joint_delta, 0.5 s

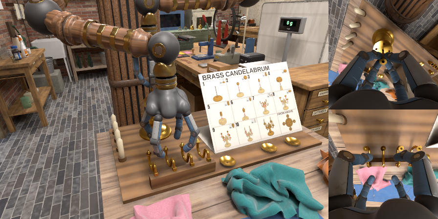R joints 24 66 -93 74 65 -78 8, 771 -76 137, 6 0 -100, 71 70 4, 87, tips 0 -54 178, 54 0 179, 0 53 179, -54 0 179. L joints 23 73 -100 115 71 -88 83, 505 -49 246, -1 -1 -100, -98 18 1, 14, tips 0 17 179, 17 0 179, 0 -17 179, -17 0 178. Torso joints 562. Base. Camera 1278 -249 515, -86 27 -44, 32 95 -4

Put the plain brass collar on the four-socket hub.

Rt500500500i500500500m500500500r500500500 L500479476481472518491486t501485491i479501487m500521488r519500489 B500500500
